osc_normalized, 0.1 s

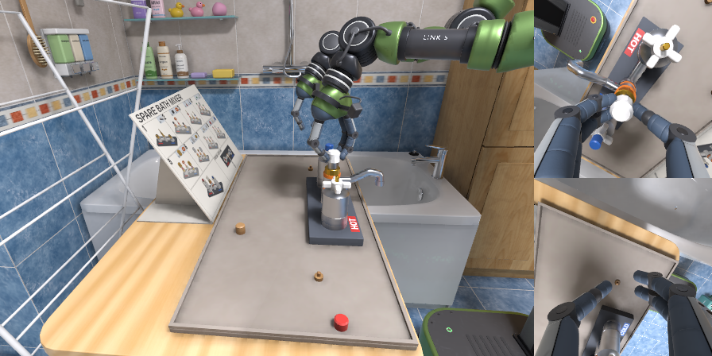R 660 -308 143, 0 0 -100, -88 -47 0, 29, tips 0 -24 146, 12 23 147, -12 23 146. L 611 -5 157, -10 -4 -99, 88 46 -11, 19, tips 0 19 144, 12 -16 146, -12 -18 146. Base. Camera 686 650 406, 11 -90 -43, -99 -11 -3

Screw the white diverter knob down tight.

[0.000, 0.000, 0.000, 0.000, 0.000, 0.000, 0.53, 0.000, 0.000, 0.000, 0.000, 0.000, 0.000, 0.000, 0.000, 0.000, 0.002, -0.008, 0.000, -0.003, -0.014, -0.291, 0.94, 0.000, 0.000, 0.000, 0.000, 0.000, 0.000, 0.000, 0.000, 0.000, 0.000, 0.000, 0.000]
